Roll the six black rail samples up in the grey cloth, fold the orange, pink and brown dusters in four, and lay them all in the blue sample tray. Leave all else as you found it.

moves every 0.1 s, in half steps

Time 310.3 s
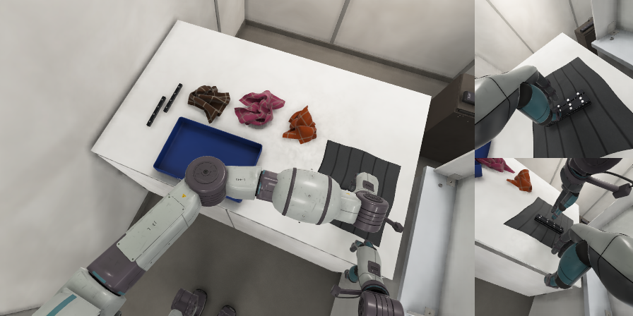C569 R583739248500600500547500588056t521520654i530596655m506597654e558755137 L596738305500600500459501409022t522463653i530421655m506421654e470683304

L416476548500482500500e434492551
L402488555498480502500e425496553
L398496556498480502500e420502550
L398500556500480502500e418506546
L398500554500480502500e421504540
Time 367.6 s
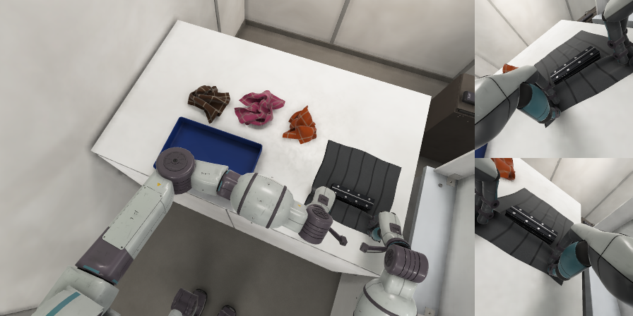C569 R612755276500600501543499590000t521545654i530563655m506567655e567752156 L566755299501600502454502411006t521458653i530431654m506434655e445696317

Rt500505500m500495500 L505510507t500494500i500505500m500506500
R503506505t500507499m500494499 L503510507t500494500i500504500m500505500
Rt500508499 Lt501492499i500506499
Rm500497500 Lt501491499i500505499
Rt500508499 Lt501492499
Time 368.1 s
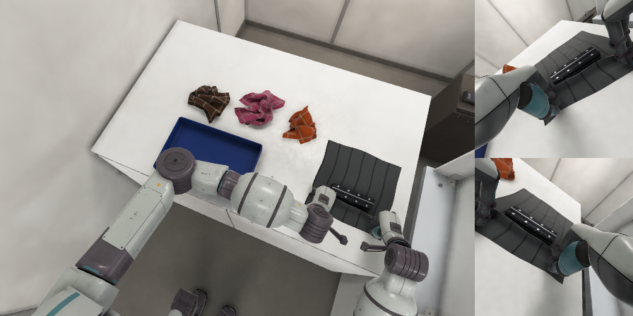C569 R613755276500600501543499590000t521548654i530563655m506561655e567752157 L566755299501600502453503412000t521453654i530437654m506439655e445696317

R502506502t501510497i500493498m500498499 Lt500493499
Rt503523491i499484493m500494496 Lt501493498m500501499
Rt505534484i498476489m501489494 Lt502483494i499509497m500505498
Rt505537483i498475488m501489494 Lt504472488i498516493m501509495
Lt505464483i498523489m501511494
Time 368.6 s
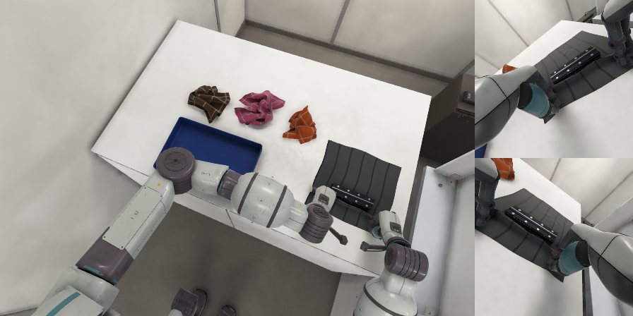C569 R613756277500600501543499590000t520553653i531562655m505558653e567752157 L566755299501600502453503412000t520449653i529437655m506441654e445696317

Rt505534484
hold
hold
hold
R500504500m503493496 L498508502i499522489
R500504498t504520490i498486493m502500498 L498508500t504480491i499511494m502500498
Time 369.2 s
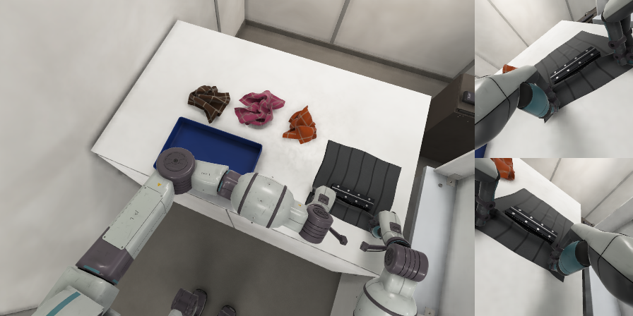C569 R613756276500600501543499590000t520553653i531563655m506558653e567752157 L566755299502600503454503412000t520447653i530437655m504443653e445696317

R499504496t502494499i500508500m500517502 L496508497t502504498i500491499m501484501
Rt501478501i501522500m499524503 Lt502521501i500478500m500473502
R499504496t501477501i500522500m499528503 L497506495t501524502i501477501m500480502
R499504496t500480501i500524499m500517500 L497506495t501523502i501477501m501484501e500494502
R497504495t500486500i499512499m500511499 L497508493t500518501i500489500m501493500
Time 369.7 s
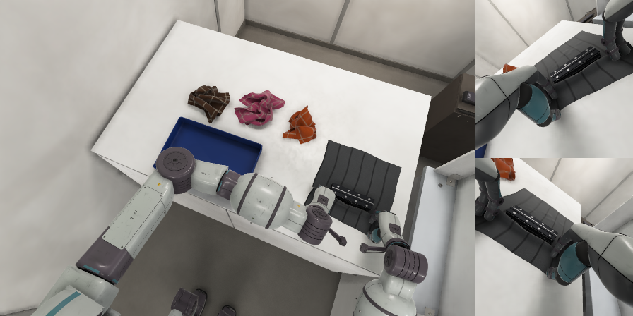C569 R612756275500600501543499590034t521533653i530588654m505586655e567752156 L565755299502600503454503411031t522465652i530411655m506416655e445696317

R499504496t500489500i500503500m501506499 L497508493t500515501i500498500
R499504496t500492500i500498501m500501500 L497508493t500513501i500503500m500498500
R499504496t500494501i500497501 L497508493t500511501
R497504495t500505500i500500499m500499500 L497508493
R497504493t501515498i500496498m500498499 L497508493
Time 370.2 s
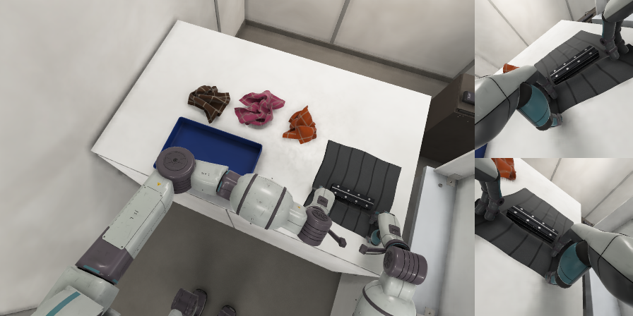C569 R611756274500600501543499590041t521527653i530588654m506588654e566752155 L565755297502600502454503411042t522475653i530412654m506413655e445695317

Rt502523496i500492498m500495499 L497508493
R499504496t502520496i500491499m500495499 L497508495t499504501
Rt501511497
Rt500501500i500499500m500498500 L498508498t499503502
Rt499495503i500502501 Lt499502502
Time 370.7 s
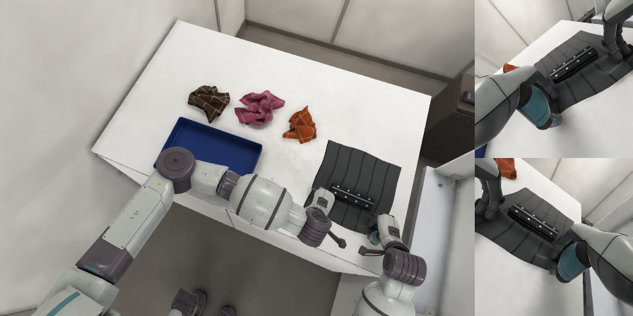C569 R611756274500600501543499590013t523548649i530579653m506583653e566753154 L565755297502600502454503411041t521474653i530413654m506413655e444695317

Rt499493503i500503501
Rt499494502i500503501m500500501 Lt499502501
Rm500499501
Rt500496501 Lt499502500
hold
Rt500497501i500501500m500501500
Lt500501499
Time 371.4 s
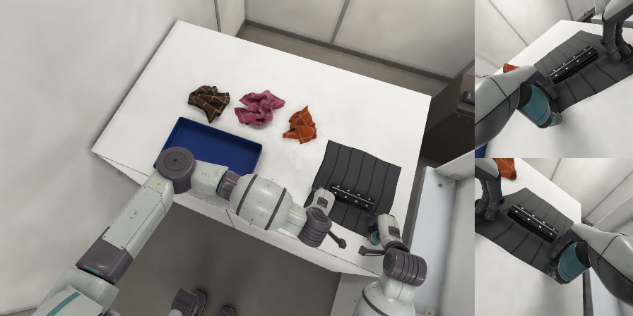C569 R611756274500600501543499590022t522540652i530583654m506582654e566752154 L565755296501600502454502411040t521473654i530413654m506413655e445695317

R502504500498500500500t500497501i500502501 L498512502498500502500
R502506502493500503500 L500512502493500505500
R502506502491500504500 L501510504491500506500
hold
Rt500494500i500499500m500501500 L500512500t500495500i500502500m500502500
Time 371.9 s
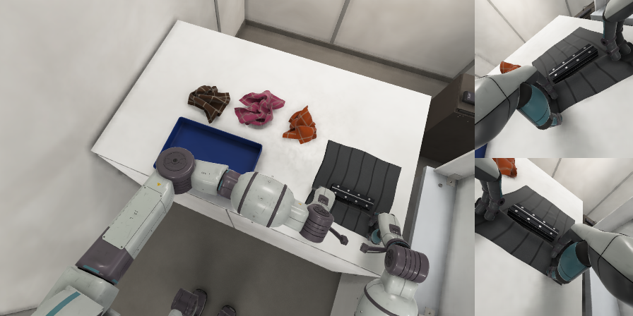C569 R611755274499600497543503590025t522538653i530584654m506583654e568751156 L565755297499600497453497412040t522473653i530414654m506413654e445696317

Rt500491500i500503500m500504500 Lt500490498i500504499m500503499
Ri500504500 Lt501488498i500506499m500504499
Ri500505500 Lt500502501i500498501m500498501
R500508500 Lm500496501
Ri500505501m500502501 Li500494502m500495501
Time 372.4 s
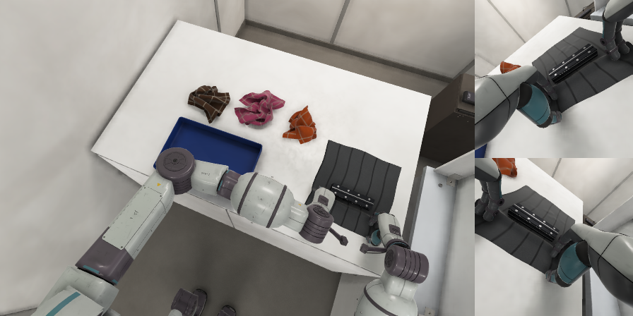C569 R611756273499600497543503590036t522529653i530586654m506586654e568751156 L565755297499600498453498412032t522468653i530417654m506415654e445696317

Lt500503500i500494502m500495501
Ri500504501 Li500493502
Ri500504501
L500512502i500492501
hold
Li500492501
Lm500500501
Ri500501501m500499501 Lt500498500i500498501m500501500
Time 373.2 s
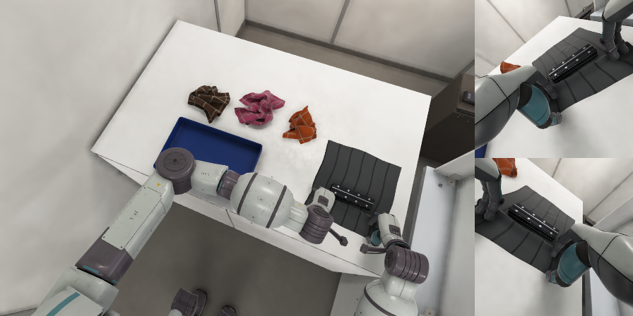C569 R611755273499600497543503590038t522529653i530587654m506587654e568751156 L564755296499600498453498412039t521471653i530413655m506411655e445696317

Rt500504500i500496500m500495500 Lt500495500i500504500m500505500
R501510504i500495500m500495500 Li500505500m500506500
Ri500494500m500494500 L500512502t500496500i500506500
Rt500503501i500495500m500495500 Lt500496500i500505500m500506500
Ri500495500m500495500 Li500505500m500506500
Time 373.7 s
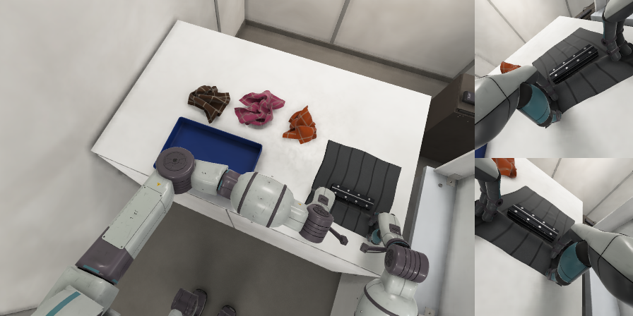C569 R611755274499600498543503590027t522533653i530582655m506580655e568751156 L565755297499600498453498412026t522465653i530419655m506419655e445696317

Rt500503501i500494500m500494500 Lt500497500i500505500m500506500
Rt500505500i500494500m500495500 Lt500496500i500505500m500506500
Rt499506500i500494500m500495500 Li500505500m500506500
Rt499507500i500493500m500494500 Lt499496500i500505500m500506500
Rt500506500i500493500m500494500 Lt499496500i500505500m500506500
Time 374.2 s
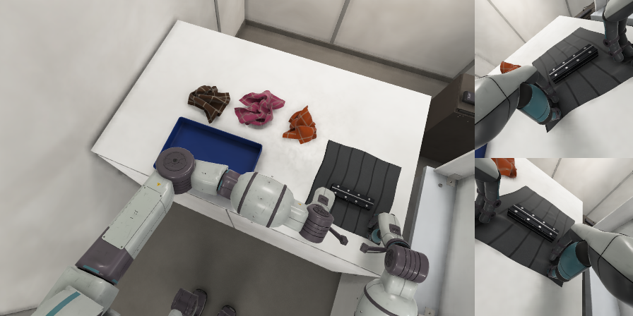C569 R611755274499600498543503590012t521541654i530575655m506571655e568751156 L565755297499600498454498411012t521460653i530426654m506429655e445696317

Rt500506500i500493500m500494500 Lt500496500i500504500m500506500
Rt500506499i500493499m500494499 Lt500496500i500504500m500506500
Rt500506499i500492499m500494499 Lt500496500i500504500m500506500
Rt500506500i500492499m500495500 Lt500496500i500504501m500506500
Rm500496500 Lt500495500i500504501
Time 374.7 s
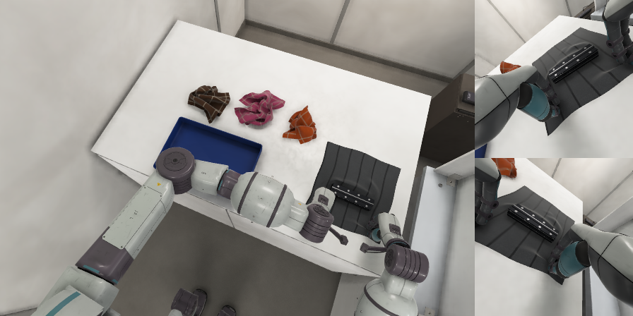C569 R611755274499600497543503590000t521549654i530566655m506563655e568751156 L565755297499600498454497412000t521454653i529433655m506438655e445696317

Rt500504500i500494499m500497500 Lt500495500i500504500
Rt500507500 Lt500495500i500506499
Rt501515495i500490496m500496498 Lt500495500
Rt503527489i499481492m501492496 Lt500494499
Rt505538481i498473487m501488493 Lt500496499i500503499m500501499
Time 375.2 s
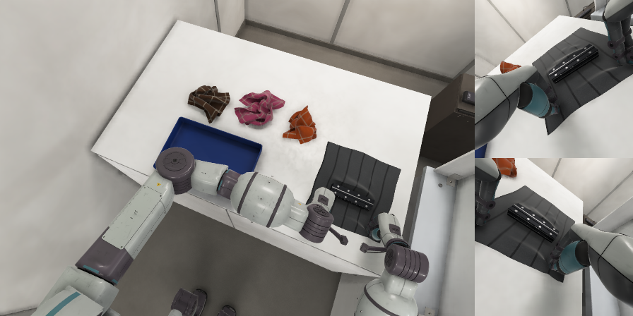C569 R611756274499600497543503590000t521555653i531564655m506559654e568751156 L565755297499600497454497411000t521451654i530436655m506439655e445696317

Rt505533483i497474488 Lt501484494i500511496m500505497
Rt505532484m502491495 Lt503472488i499519492m501509495
Lt505464483i498525488m501512494
hold
hold
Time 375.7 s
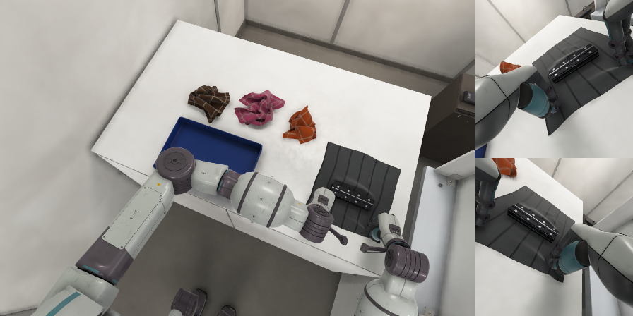C569 R611755274499600497543503590000t522557652i532564655m507557653e568751156 L565755297499600497454497411000t520447653i531438655m504444653e445696317

L500510500m502508495
hold
R500508502 L502510502
hold
R502508502
hold
L502510502
R502508502
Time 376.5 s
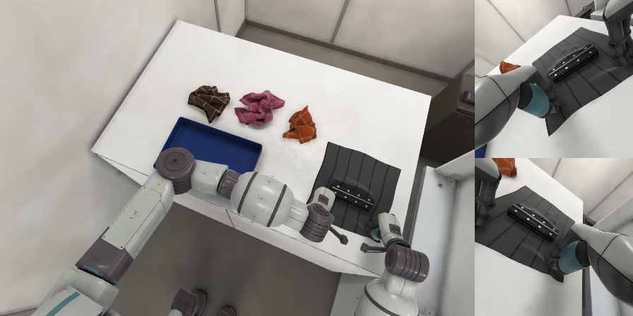C569 R611755274498600497543503590000t522557652i532564655m507557653e568751156 L565755297499600497453497412000t520447653i531438655m505444652e445696317

hold
hold
R500508502 L500510502
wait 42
R502506502500500500500
R502504502 L500506502
R500502502 L500504502
R500498502500500500500 L500500500502500500500
R500494502 L500496500
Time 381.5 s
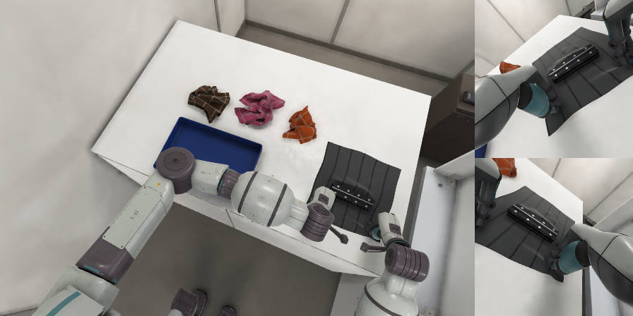C569 R612755274499600497543503590000t522557652i532564655m507557653e568751156 L565755297499600497453497412000t520447653i531438655m505444652e445696317

R502490502 L498494498
R500490500502500498500 L498492498502500498500
R500492500 L498492498
R500494500 L500492500
L500494500t501502500i499498500m501492502
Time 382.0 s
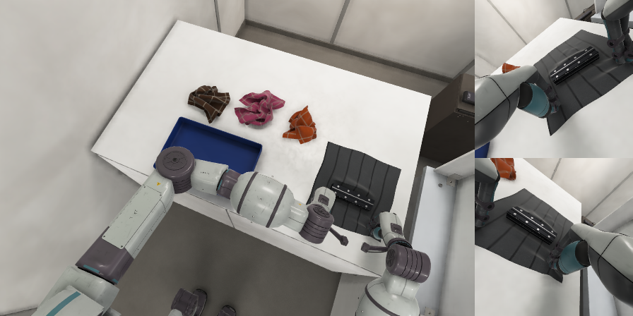C569 R612753274499600498543502590000t522557652i532564655m507557653e569751157 L565753297500600499453499412000t520447653i531438655m505444652e444695317

R500498502 Lt500503500i500497500
Lm501493502
Lt501494498i500504498m500499500
Lt501496499i500503499m500500499
Lt501492497i499505498m500502499
L500500498t501501499i500498500m500495500
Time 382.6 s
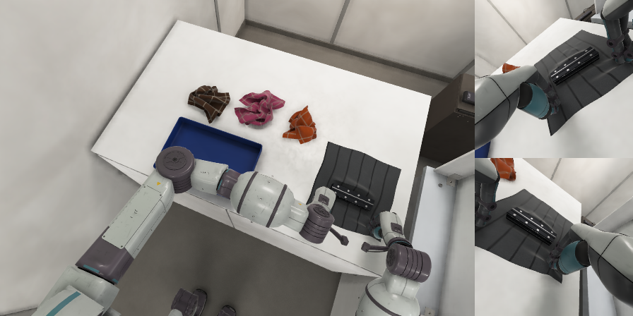C569 R612753275499600498543502590000t522557652i532564655m507557653e569750157 L565753297500600499453499412000t520448652i531435655m505436654e444695317

L498500498t500516501i501483502m500485502
L497500495t500526501i500476501m500479502
L497502495t500524501m501484500
L497502493i499488499m501487499e502494500
L497500493t501505500
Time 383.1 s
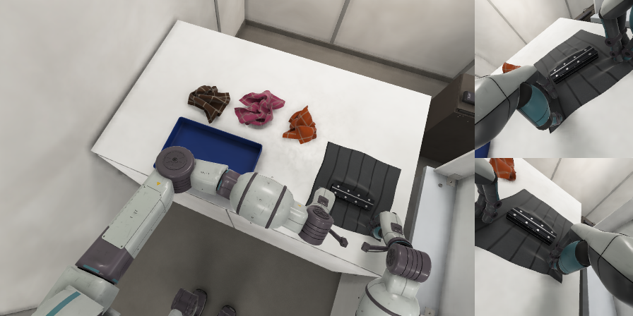C569 R612753275499600498543502590000t522557652i532564655m507557653e569750157 L564753296500600499453499412041t520473653i531411655m506414654e444695317

hold
L497500495
L497500495t501499500i499501499
L497500493
hold
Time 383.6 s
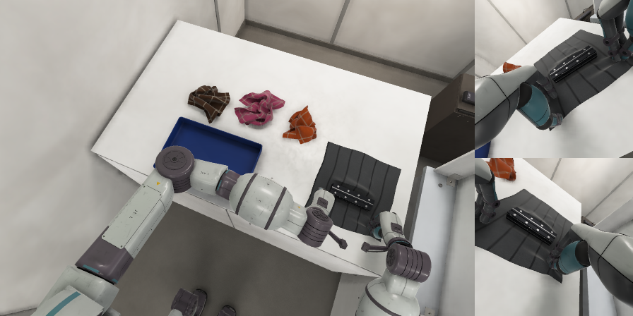C569 R612753275499600498543502590000t522557652i532564655m507557653e569750157 L563753295500600499453499412042t521473653i530411654m506411654e444695317

L499500496
hold
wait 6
L500502500
L500504500
L500508500
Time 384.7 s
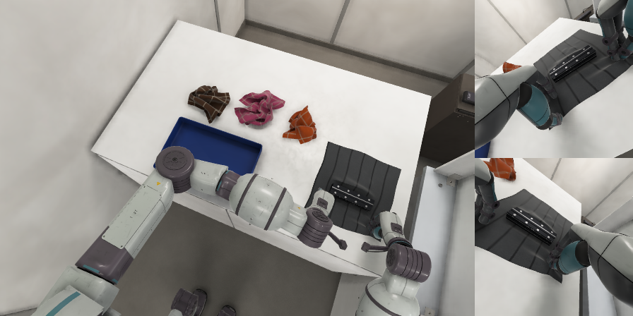C569 R612753275499600498543502590000t522557652i532564655m507557653e569750157 L563753294500600499453499412042t522473653i530411654m506411654e444695317

L500510500
L500510500
L500510500
L500510500
L500510500
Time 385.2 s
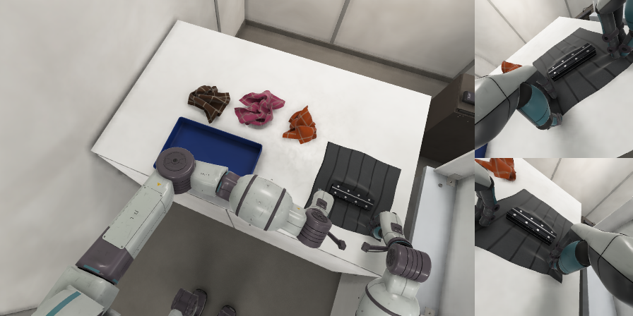C569 R612753275499600498543502590000t522557652i532564655m507557653e569750157 L563755294500600499453499412042t522473653i530411654m506411654e444696317

L500512500
Li500499501
L498512498
R502502500 Lm499499501
Li501499501
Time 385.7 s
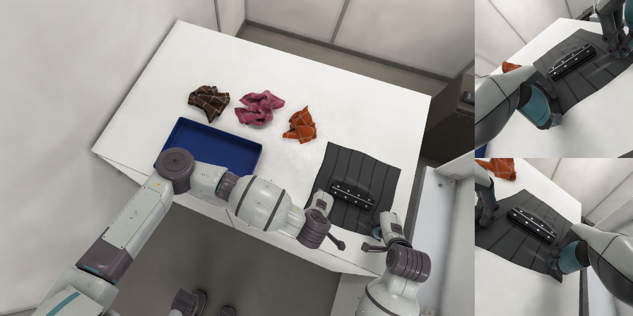C569 R612753275499600498543502590000t522557652i532564655m507557653e569750157 L563755294501600500453500412042t522473653i529411654m506411654e444697317

L500514500i501499501
Lt500499500i501501500m500501500
L502514502t500496500i500504500m500505500
L502514502i500505500
L502514502t500496500m500505500
L502514502t500496500i500505500m500505500
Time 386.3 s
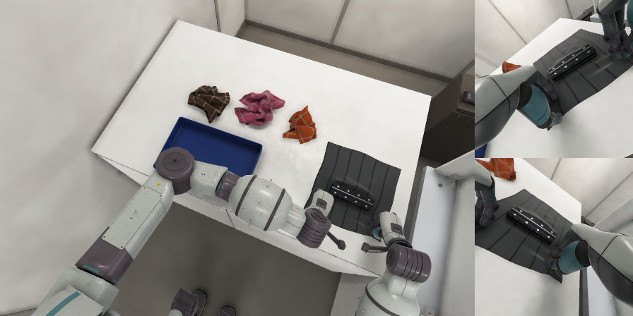C569 R612753275499600498543502590000t522557652i532564655m507557653e569750157 L564755295501600500454500411035t522470653i530415655m505416654e444696317

L502514502i500505500
L502514502t500496500
Lt500496500
Lt500495499i500504499m500502499
Lt501483496i500512497m500506498
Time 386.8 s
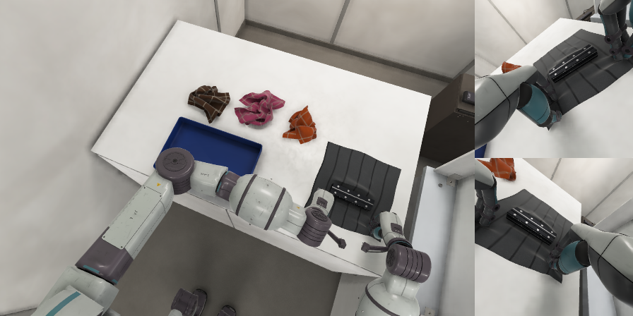C569 R612753275499600498543502590000t522557652i532564655m507557653e569750157 L564755296501600500454500411027t522466653i529418655m506420654e444696317

Lt502474492i500518495m501510497
Lt502481494i500515496m501507498
Lt501493498i500507498
L498508500500500502500t500503502i500501501m500500501
Lt499506502i500499501
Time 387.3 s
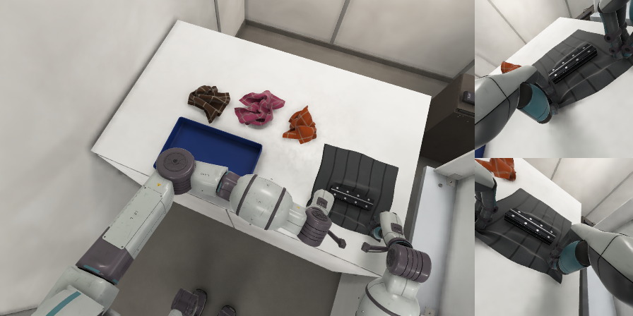C569 R612753275499600498543502590000t522557652i532564655m507557653e569750157 L564756296501600499453500411000t523448648i529429652m506428652e444697317

Lt499507503i500498502m499499502
Lt499506502m500500501
Lt499505502m500499501
Lm500500501
Lt500505501i500497501
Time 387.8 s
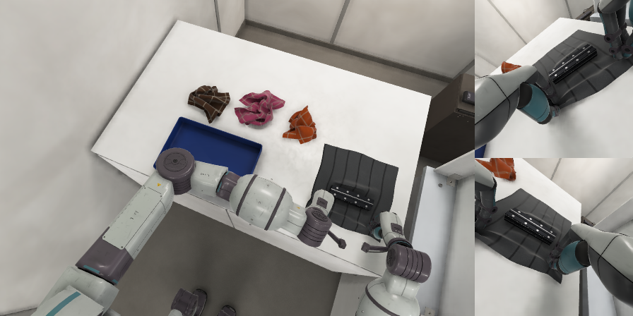C569 R612753275499600498543502590000t522557652i532564655m507557653e569750157 L564756295500600500453500412005t522454651i529430653m506429653e444697317

Lt500505502
Lm500499501
Lt500502501i500498501m500500501
Lt501490497i500506498m500504499
Lt502478492i500515495m500508497
Lt504469486i500521491m500511495
hold
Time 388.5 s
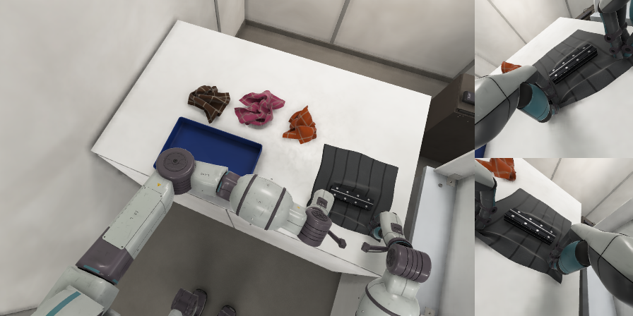C569 R612753275499600498543502590000t522557652i532564655m507557653e569750157 L564756296500600500454500411000t522448650i530432653m506436651e444697317

Lt504475488i499520492m501506498
Lm501505498
Lt504481491m501505498
Lt504480491i497518492m500506498
hold
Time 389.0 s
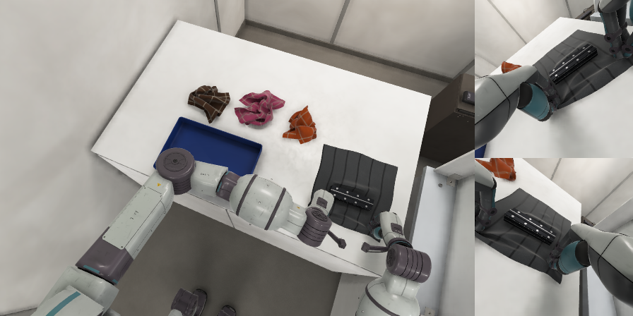C569 R612753275499600498543502590000t522557652i532564655m507557653e569750157 L564756296500600500454500411000t522441647i534436652m506437651e444697317

Lt504479490m500507497
Li492514493m501508497
Lt504483492i492512495
Li493513494
Li496517492
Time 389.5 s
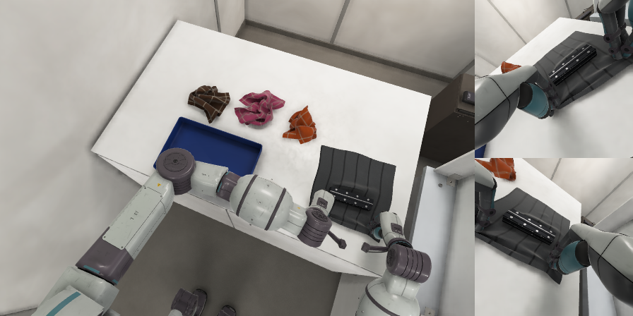C569 R612753274499600498543502590000t522557652i532564655m507557653e569750157 L564756295500600500453500412000t520435646i531437653m506440651e444697317

Lt505483491i497520490m501507497
hold
R502500502e497504506 L497508504
R502498502 L500504502
R502496502 L502500502
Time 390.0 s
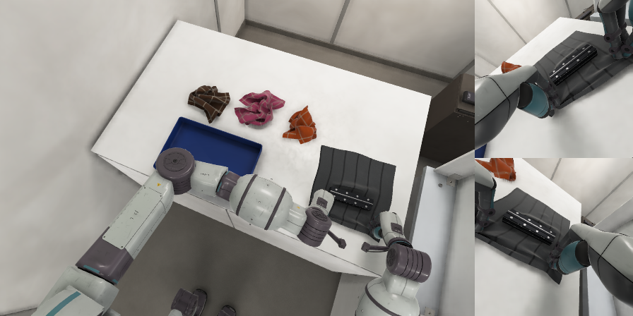C569 R612752275499600498543502590000t522557652i532564655m507557653e568751158 L564756295500600499453500412000t521435646i532438653m506440651e444697317

R502494502 L501494504
R502494502 L499490504e501488504
R500494502 L499488504e501486504
R500494502 L502488502
R502494502 L502488502
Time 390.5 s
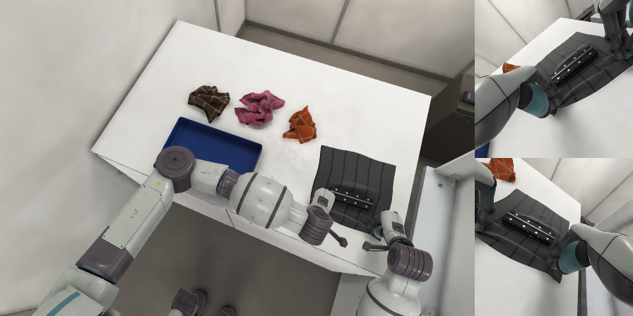C569 R612751275499600498543502590000t522557652i532564655m507557653e569750158 L564754296500600499453499411000t520435646i532438653m506440651e445694317

R502496500 L502488502
R502496502 L502488502
R500494502 L502488502
R500494502 L502490502
L502492502
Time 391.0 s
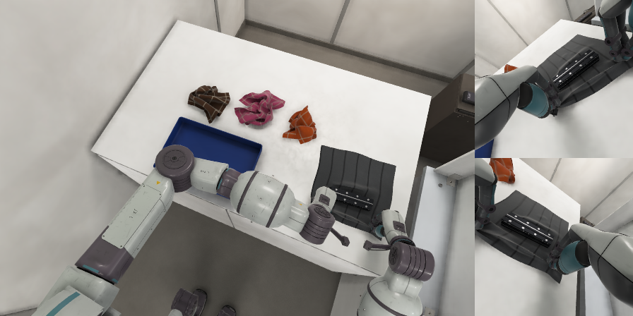C569 R612750276499600498543502590000t522557652i532564655m507557653e570750159 L565750297500600499453499412000t520435646i532438653m506440651e445693318

R502498500 L500494502
hold
R500500500
hold
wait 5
R501496504500498500500 L504496503500498500500
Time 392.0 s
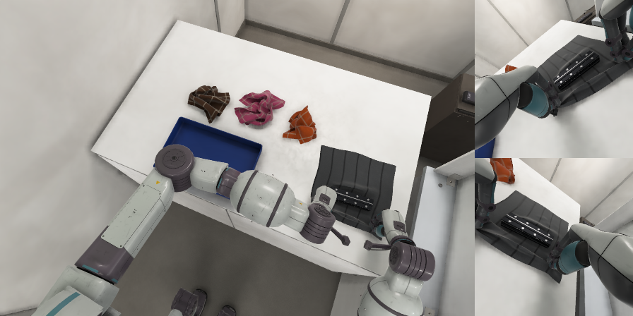C569 R612749276499600498543502590000t522557652i532564655m507557653e570750159 L564750297500600499454499411000t520435646i532438653m506440651e445693318

R505492507500496500500 L505492507
R508486512502494500500 L506486511500494500500
R509484516502494500500 L508484514500492500500
R511480518502492498500 L510482514500492500500
R511482518502492498500 L509482516502494500500
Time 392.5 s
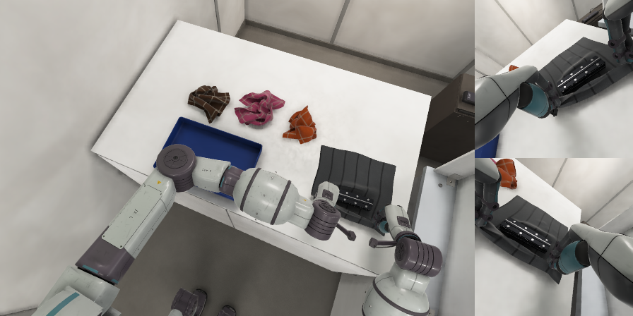C569 R614745279500600499538501593000t522557652i532564656m507557653e572747163 L566746300500600499458499409000t520435646i532438653m506440651e446691317

R511482518 L509484518502494500500e508484499
R510484520500496500500 L511486518e508484499
R510486522 L510488520500498500500e506488501
R510490524 L510490520500498500500e504494501
R512492525502500500500 L510492522e502494500
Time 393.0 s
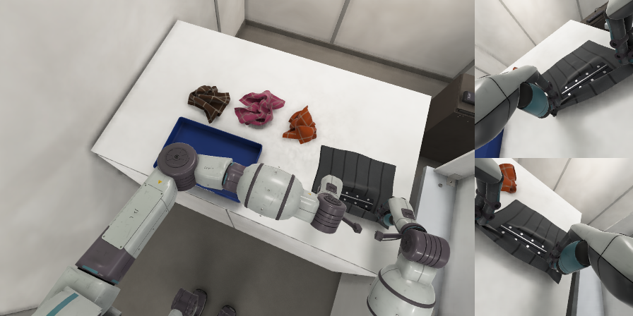C569 R617742285500600499536501593000t522557652i532564656m507557653e575745168 L569743305499600500461500408000t520435646i532438653m506440651e448689317

R512490525 L510492520e502492500
R512496525 L510494522
R510498524 L510498520500500498500
R512500525 L510500522
R512502525 L510504524
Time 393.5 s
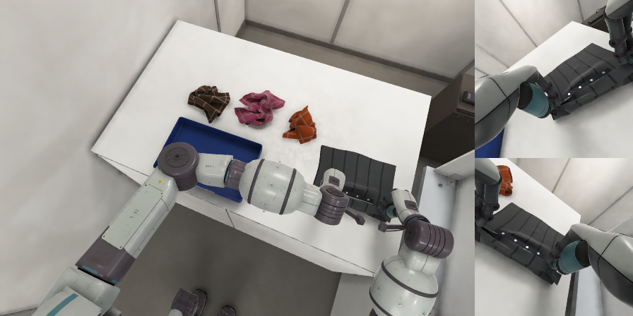C569 R620741291500600500536500593000t522557652i532564656m507557653e576743174 L572742311500600500461500408000t520435646i532438653m506440651e449688317

R511506527 L510506522
R510512524 L510510520
R510512522 L509510520
R510514520 L509512520
R509518520 L507514518
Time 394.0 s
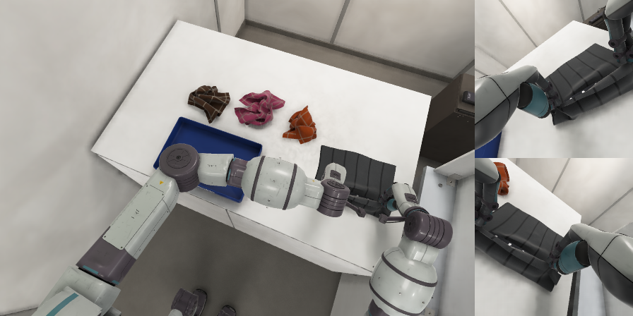C569 R623744297500600500536500593000t522557652i532564656m507557653e576742180 L574744316500600500461500408000t520435646i532438653m506440651e450688316

R507520518 L508516514e507500497
R506516513 L506514511
R504512509 L505508507
hold
hold
